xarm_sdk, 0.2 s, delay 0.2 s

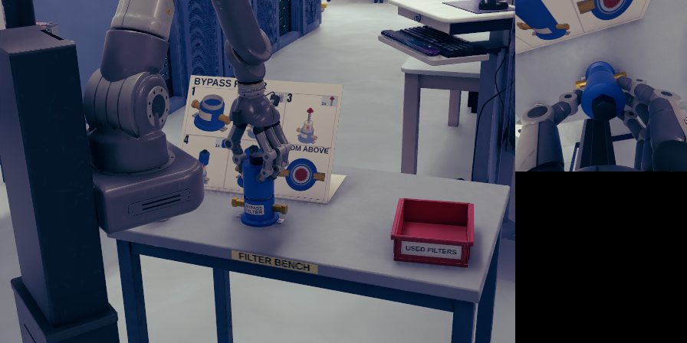R 439 210 131, 2 -4 -100, 36 -93 4, 64, tips 0 -41 175, 30 34 177, 0 46 178, -30 34 177. Base. Camera -388 -1175 768, 48 80 -37, 85 -53 -3
arm.set_servo_cartesian([439.1, 210.3, 131.1, 177.7, -0.1, 20.9])
arm.set_gripper_position(357)
arm.move_thumb(0.0, -41.4, 175.2)
arm.move_index(30.3, 34.3, 177.1)
arm.move_middle(0.0, 45.8, 177.9)
arm.move_ring(-30.3, 34.2, 176.9)
base.move(0.0, 0.0, 0.0)

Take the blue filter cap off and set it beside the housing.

arm.set_servo_cartesian([439.2, 208.8, 132.2, 177.9, -0.2, 71.9])
arm.set_gripper_position(273)
arm.move_thumb(0.0, -9.6, 165.3)
arm.move_index(30.3, 21.5, 174.0)
arm.move_middle(0.0, 20.3, 173.0)
arm.move_ring(-30.3, 22.4, 173.8)
base.move(0.1, 0.0, 0.0)
